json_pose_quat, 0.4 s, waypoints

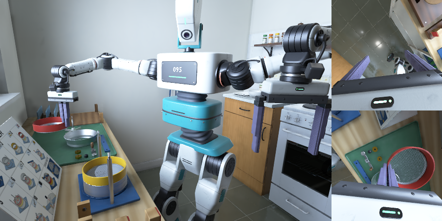R 479 -445 171, 1 -1 -100, 62 -78 1, 3. L 270 470 274, 0 0 -100, 64 -77 0, 128. Base. Camera 812 584 484, -69 -68 -24, -70 71 1
{"right": {"position": [0.479, -0.445, 0.171], "rotation": [0.005, 0.945, 0.328, 0.002], "gripper": 0.003}, "left": {"position": [0.270, 0.470, 0.274], "rotation": [0.001, 0.939, 0.343, 0.001], "gripper": 0.128}, "base": [0.000, 0.000, 0.000]}

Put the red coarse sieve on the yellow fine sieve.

{"right": {"position": [0.457, -0.310, 0.229], "rotation": [0.002, 0.911, 0.413, 0.001], "gripper": 0.000}}
